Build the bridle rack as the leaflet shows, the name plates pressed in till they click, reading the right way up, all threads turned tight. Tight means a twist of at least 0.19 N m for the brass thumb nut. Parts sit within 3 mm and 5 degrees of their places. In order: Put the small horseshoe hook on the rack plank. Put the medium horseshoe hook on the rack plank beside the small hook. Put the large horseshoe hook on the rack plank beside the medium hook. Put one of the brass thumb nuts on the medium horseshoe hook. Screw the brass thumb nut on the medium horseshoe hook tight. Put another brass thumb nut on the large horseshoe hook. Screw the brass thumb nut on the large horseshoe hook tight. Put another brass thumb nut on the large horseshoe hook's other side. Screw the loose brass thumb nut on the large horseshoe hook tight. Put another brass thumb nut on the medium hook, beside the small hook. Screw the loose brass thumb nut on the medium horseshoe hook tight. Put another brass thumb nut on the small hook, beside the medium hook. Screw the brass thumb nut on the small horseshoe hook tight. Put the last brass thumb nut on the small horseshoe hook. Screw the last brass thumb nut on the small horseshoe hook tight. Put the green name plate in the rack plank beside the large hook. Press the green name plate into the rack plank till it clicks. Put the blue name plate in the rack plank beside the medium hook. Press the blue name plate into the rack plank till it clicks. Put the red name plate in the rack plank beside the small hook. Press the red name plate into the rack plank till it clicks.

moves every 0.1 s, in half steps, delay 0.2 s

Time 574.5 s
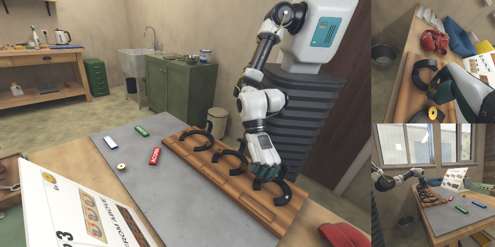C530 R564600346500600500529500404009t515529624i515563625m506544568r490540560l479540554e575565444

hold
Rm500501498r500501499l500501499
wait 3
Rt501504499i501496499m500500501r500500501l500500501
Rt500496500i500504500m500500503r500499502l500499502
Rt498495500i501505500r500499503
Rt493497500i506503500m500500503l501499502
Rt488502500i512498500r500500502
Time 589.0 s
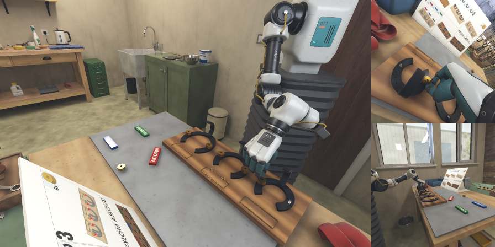C530 R562600348499600501424500435000t524541621i519544620m506545563r490543557l478541551e600568440

Ri496529506m500500503
Rt498492501i496528505m500500502r500499503
Rt499498500i497525502m500500502l500500502
Rt499500500i499505500m500500502r500500501
Rt500501500i501494499m500500502
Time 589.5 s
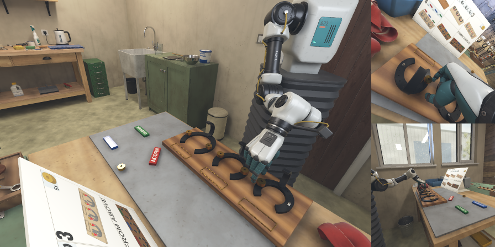C530 R563600347499600500424499435025t516521624i514577627m506544570r490540565l479539559e600568439

Ri501491500m500500503
Rt500501500i501493499m500500502
hold
Ri500498500
Rt499501500
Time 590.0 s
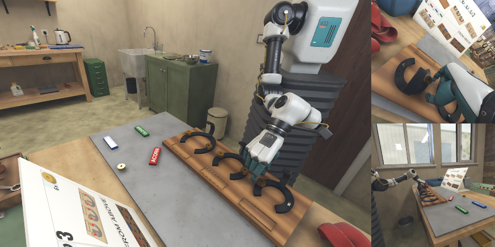C530 R562600347499600500424500435022t516522624i514573626m506544574r490540566l479539560e600568439

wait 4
R504496500500494500500
R508496494500482500500
R508496494500460500500
R506496496500440500500
R504496498498426498500
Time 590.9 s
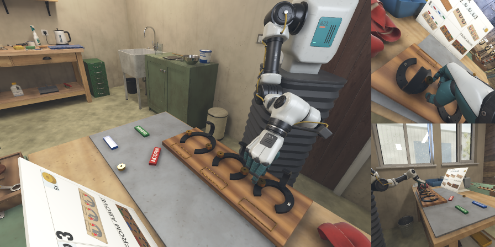C530 R563600346499600501429500430020t515522624i514573626m506544574r490540566l479539560e600568439

R508496496498418498500i501499500
R512496495498416498500i501498499
R514496495498416498500
R512496495498422496500
R510496496498430496500i501498500
